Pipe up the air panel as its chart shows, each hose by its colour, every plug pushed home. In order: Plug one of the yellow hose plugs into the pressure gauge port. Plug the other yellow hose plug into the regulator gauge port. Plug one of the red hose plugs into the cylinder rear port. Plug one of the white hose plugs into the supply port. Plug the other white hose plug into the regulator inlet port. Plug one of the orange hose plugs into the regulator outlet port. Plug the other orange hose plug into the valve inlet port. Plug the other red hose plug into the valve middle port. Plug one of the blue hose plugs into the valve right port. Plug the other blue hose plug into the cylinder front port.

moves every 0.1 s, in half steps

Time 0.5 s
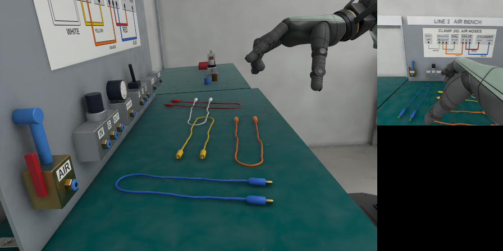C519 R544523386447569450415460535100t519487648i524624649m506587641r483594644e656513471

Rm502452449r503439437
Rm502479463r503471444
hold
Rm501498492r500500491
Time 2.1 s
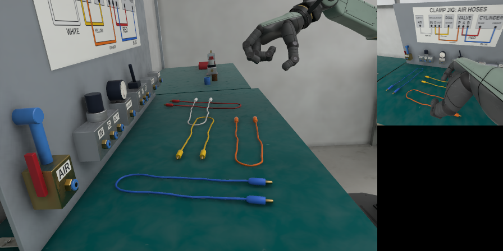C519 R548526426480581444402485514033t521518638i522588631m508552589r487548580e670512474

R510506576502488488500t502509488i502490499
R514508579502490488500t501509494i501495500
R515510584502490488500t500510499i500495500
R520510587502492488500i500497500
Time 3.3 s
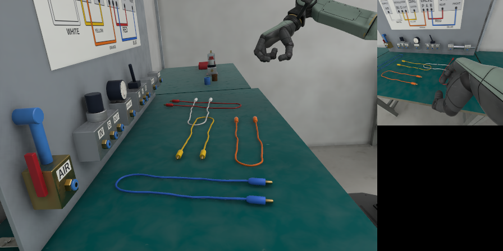C519 R570533486489580442402502521012t522534629i523578630m508553589r487548579e667512461

R556518584499530498500i500501500
R559518580501534498500
R560518579502536499500
R560518579502538499500
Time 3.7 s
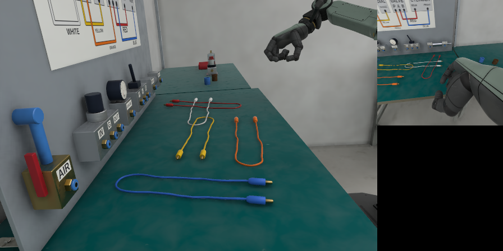C519 R583537505473580446411501546012t522534629i524578630m508552590r487548580e667511452

R561518581502540499500
R563520584503540497500
R557520582502538494500
R545518572500528494500
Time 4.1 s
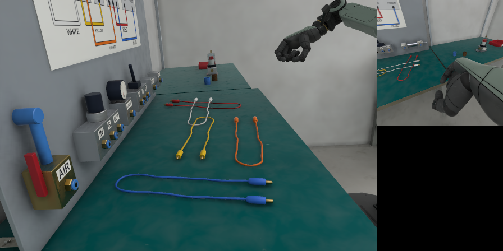C519 R595540523459580456428501569012t522534629i524578630m508552590r487548580e662510447

R531512555501518496500
R514506529501510496500
R504504507
hold
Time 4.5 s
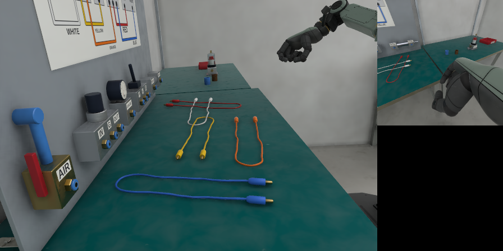C519 R598541529458581459432502573012t522534629i524578630m508552590r487548580e660511449

hold
R498498499
R500488500e500488500
R500472500e499470502
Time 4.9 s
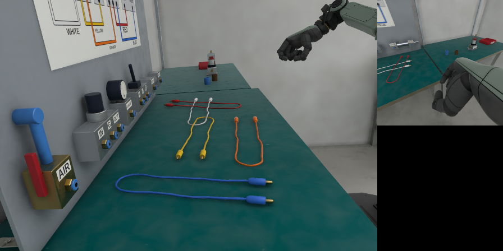C519 R598539529458581459432502573012t522534629i524578630m508552590r487548580e660510449

R500458500e499460502
R500452500e499460502
R500454500e499462502
R500460500e499462502
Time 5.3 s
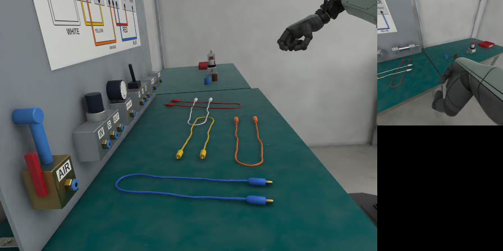C519 R598529529458581459432502573012t522534629i524578630m508552590r487548580e660501449

R500472500e500460500
Re501474498
hold
hold
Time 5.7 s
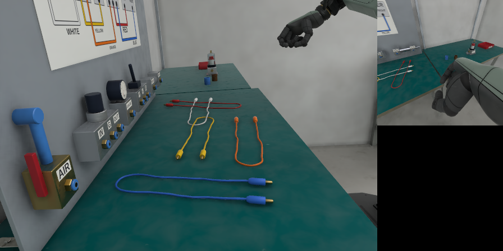C519 R598527529458581459432502573012t522534629i524578630m508552590r487548580e660496449

hold
hold
hold
B500500505
B500500513
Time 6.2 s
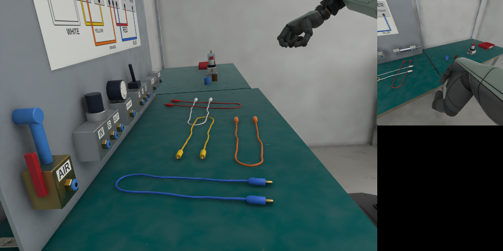C519 R597527528459581459431502573012t522534629i524578630m508552590r487548580e660496449

B500500522
B500500530
R499500498 B500500537
B500500544
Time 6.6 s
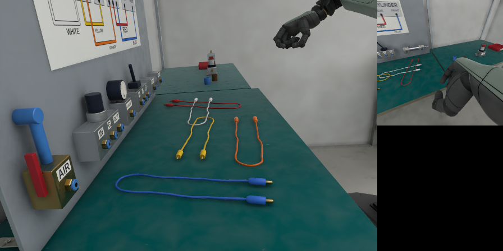C519 R592527519463581455424502566012t522534629i524578630m508552590r487548580e662496448

R500498500500498500500 B500500550
R500498500 B500500555
B500500558
B500500561
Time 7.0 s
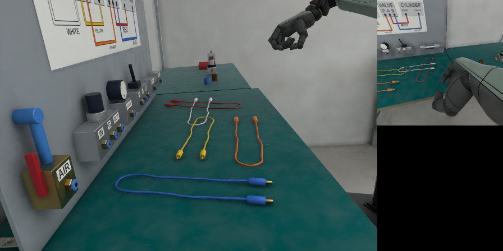C519 R585526504472581449414502551012t522534629i524578630m508552590r487548580e666496446

B500500564
B500500565
B500500564
R500500500 B500500563
